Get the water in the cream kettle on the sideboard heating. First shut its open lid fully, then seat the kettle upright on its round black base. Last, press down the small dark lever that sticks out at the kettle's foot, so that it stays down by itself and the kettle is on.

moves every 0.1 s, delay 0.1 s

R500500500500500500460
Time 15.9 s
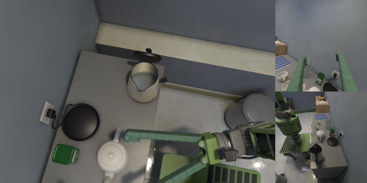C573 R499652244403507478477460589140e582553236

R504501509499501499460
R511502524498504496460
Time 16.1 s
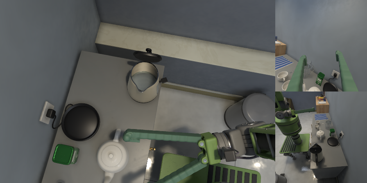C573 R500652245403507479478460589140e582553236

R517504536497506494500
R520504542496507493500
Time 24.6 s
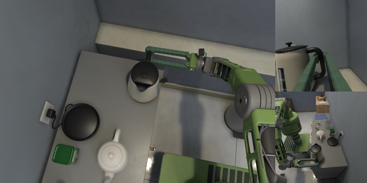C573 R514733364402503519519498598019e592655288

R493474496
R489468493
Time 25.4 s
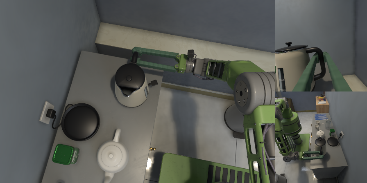C573 R494719353402504520520497598019e577631288

R458499473
R457499474
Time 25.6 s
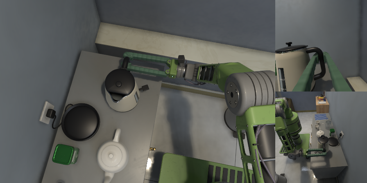C573 R485719347402504519519498598019e570630287

R457500473
R458499473
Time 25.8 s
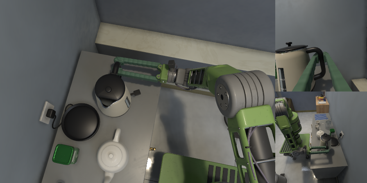C573 R475720341402504519519498598019e563629285

R458499473
R458498474
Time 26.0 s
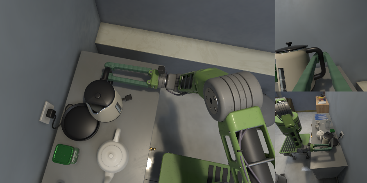C573 R466720336402504519519498598019e555628283

R460499475
R463499476
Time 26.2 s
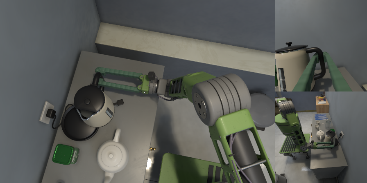C573 R456721330402504519519498598019e548628281

R469499480
R475498484
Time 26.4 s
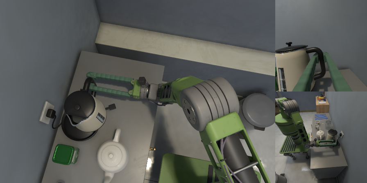C573 R448721325402504519519498598019e542628278

R484497489
R491497493
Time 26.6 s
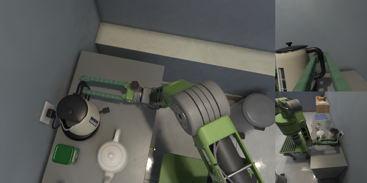C573 R443722322402504518518498598019e539628276

R496497496
hold
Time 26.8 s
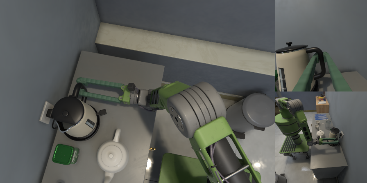C573 R441722321402504518518498598019e538628276

R501497500494500502500
R501496500
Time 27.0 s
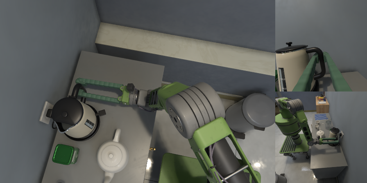C573 R441722321402504518518498598019e538628276

R501496499494501501500
R501497499
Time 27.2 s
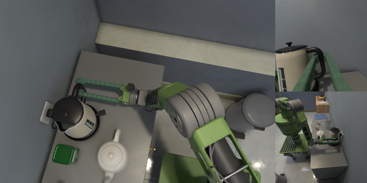C573 R441722321402503518518499598019e537628276

R501497499494500501500
hold
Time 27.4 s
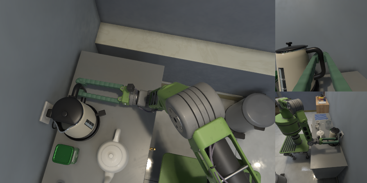C573 R441722321402504519519500598019e537628276

R500498500
R499503500
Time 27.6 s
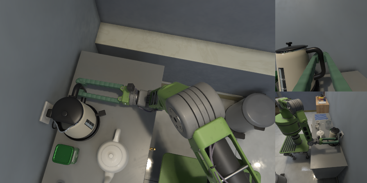C573 R441722321402504519519500598019e537628276

R498508499496500501500
R499509499496500500500
